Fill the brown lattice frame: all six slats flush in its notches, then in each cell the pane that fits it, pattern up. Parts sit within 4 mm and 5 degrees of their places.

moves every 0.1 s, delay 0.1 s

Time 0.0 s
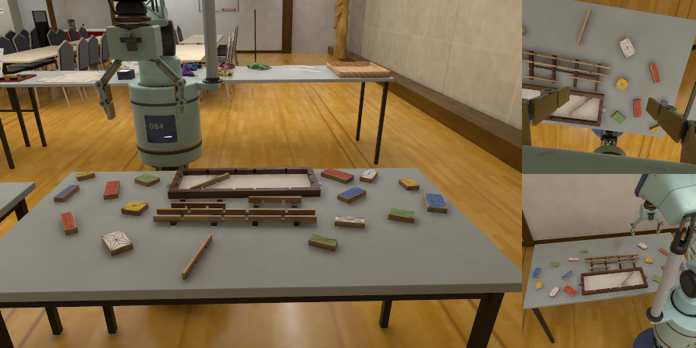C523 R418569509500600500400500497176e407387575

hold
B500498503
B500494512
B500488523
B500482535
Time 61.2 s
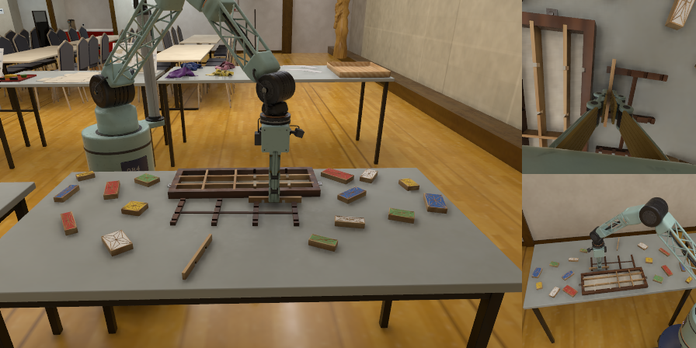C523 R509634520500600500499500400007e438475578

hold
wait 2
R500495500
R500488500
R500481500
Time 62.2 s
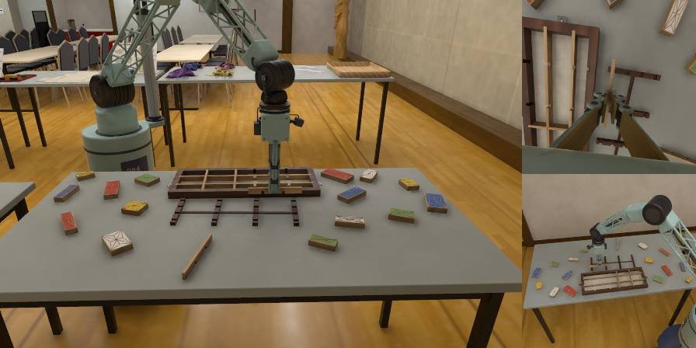C523 R508626522500600499507499400007e434469582

R489498522501471501500
R488498524501468501500
R489500524501468501500
R489501524500468500500
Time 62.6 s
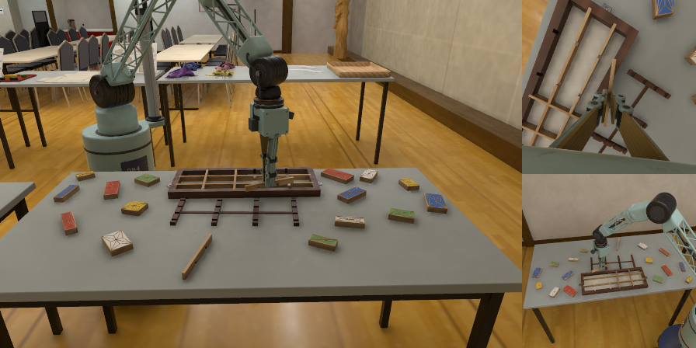C523 R504625532500600499549499413007e431463588

R489501523500468500500
R489501523499468499500
R489502523498468498500
R489501524499469497500
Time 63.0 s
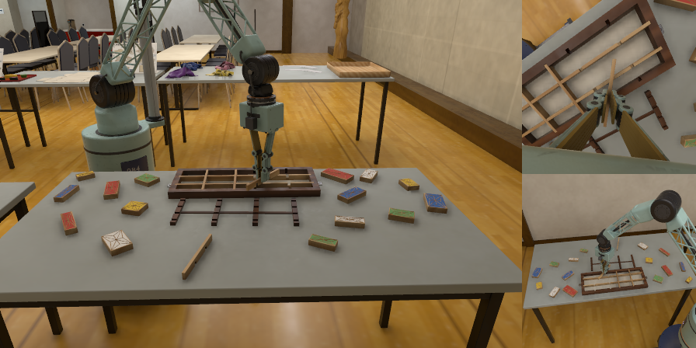C523 R499626542503600497585496447007e428457594

R489502523499469496500
R490504521500472496500
R491505518501476497500
R494504512501483499500
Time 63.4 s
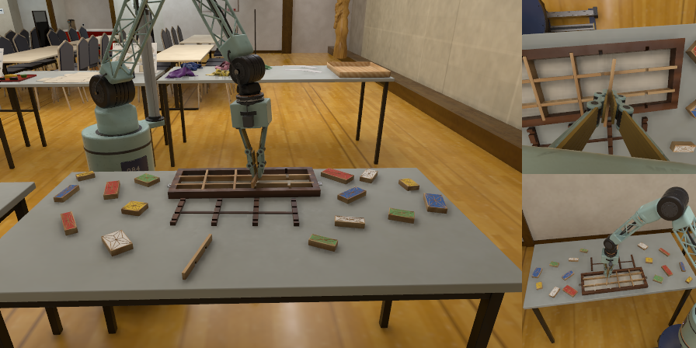C523 R494627552510599497599490489007e424452598

R496503507501490499500
hold
R499501501501499500500
R500500500
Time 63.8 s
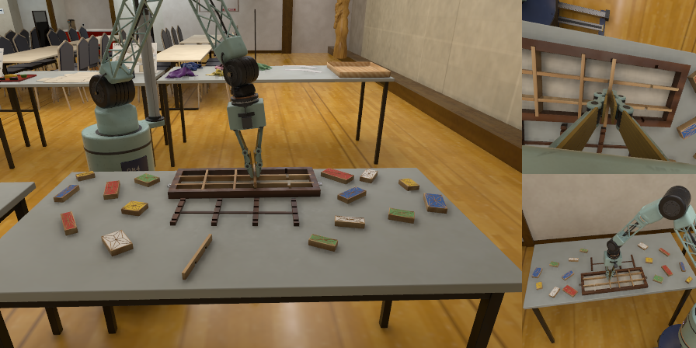C523 R493628554512599499599488502007e423452598

hold
R500500500
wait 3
R500501500
R500504501
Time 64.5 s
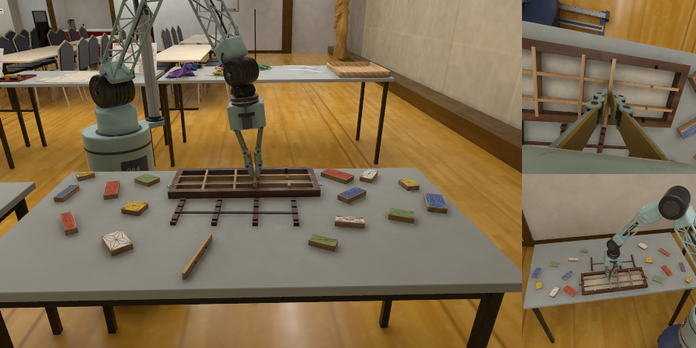C523 R493628554511599500599489502007e423452597

R500506501
R500504502
R500502503
R499502503501500500500
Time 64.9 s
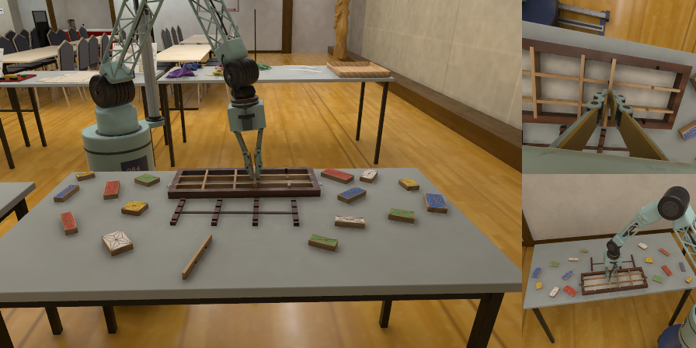C523 R493630555511599500599489502007e424452597

R496502502
R495503501
R497504501500499503500
R500505501500500507500
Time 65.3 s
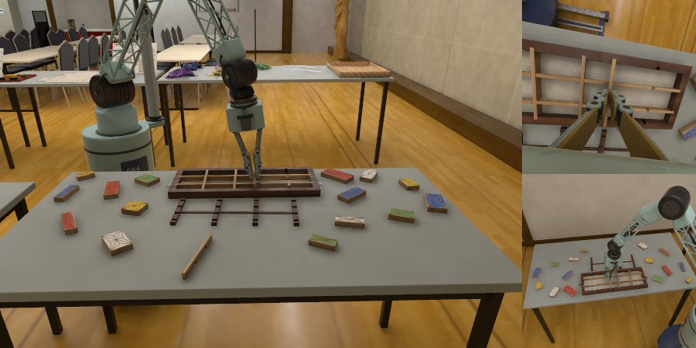C523 R492630555512599500599488502007e424453597

R501507502500500508500
R501508502500500505500
R501505501500500502500
R502502499
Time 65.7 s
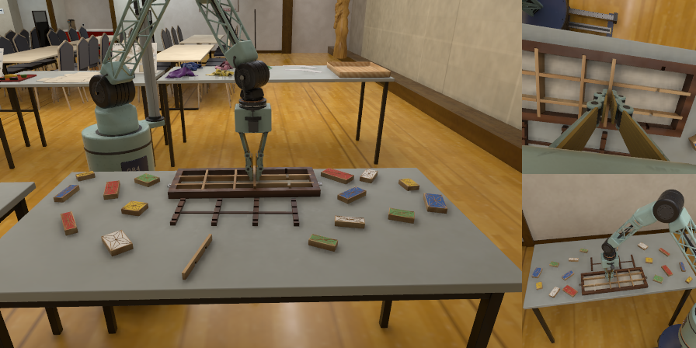C523 R493632555501600500600499502007e429456597

R503502497500500500500
R503503497
R502502498
R501502499
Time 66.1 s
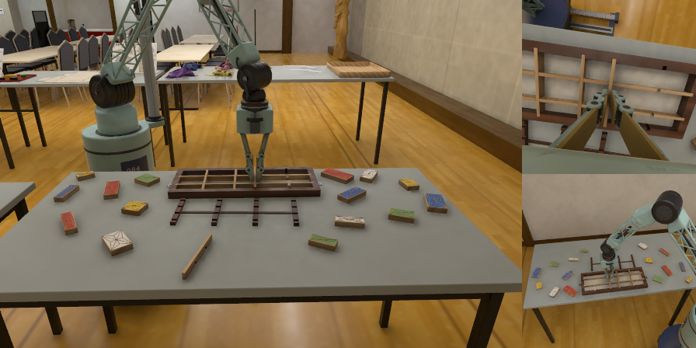C523 R493633555499600500600501503007e431457597

R500503500
R499504501
R500505501
R500505500
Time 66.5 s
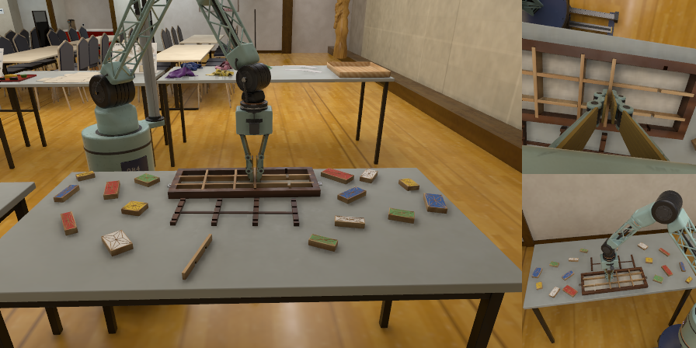C523 R493634555500600500600500502007e431458596

hold
hold
R500502500500500500510
R500502500500500500509
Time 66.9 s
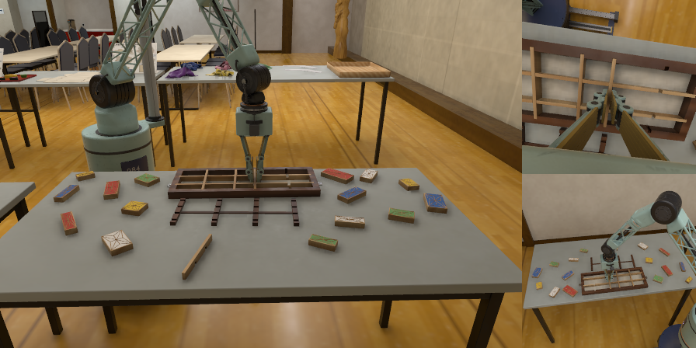C523 R493635555500600500600500503007e431458596

hold
hold
R500498500
R500494500
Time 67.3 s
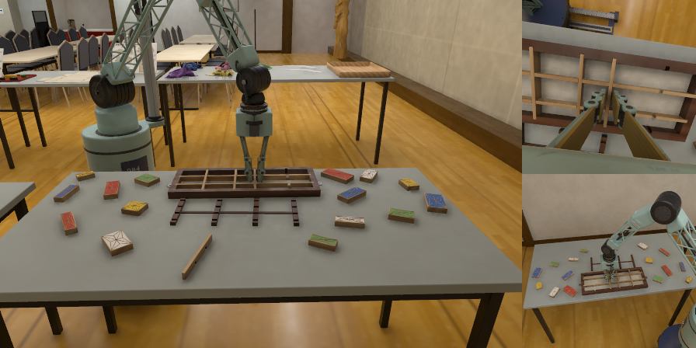C523 R493635555500600500600500503016e431458596

R500489500
R500485500
R499483497500500500506
R495487486500501500500
